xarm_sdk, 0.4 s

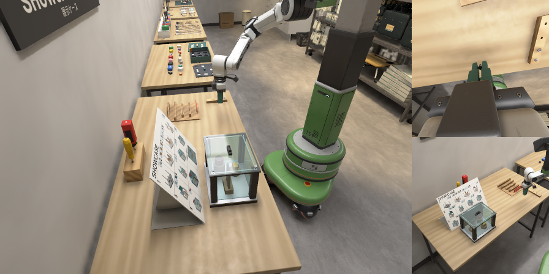R 593 -213 107, 0 -1 -100, -35 -94 1, 10. Base. Camera 1187 867 768, -33 -73 -60, -90 44 -4
arm.set_servo_cartesian([592.9, -213.3, 107.4, 179.5, 0.0, -20.6])
arm.set_gripper_position(89)
base.move(0.0, 0.0, 0.0)

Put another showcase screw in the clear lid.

arm.set_servo_cartesian([620.0, -119.5, 134.7, 179.7, 0.0, -20.5])
arm.set_gripper_position(0)
base.move(0.0, -0.2, 0.0)
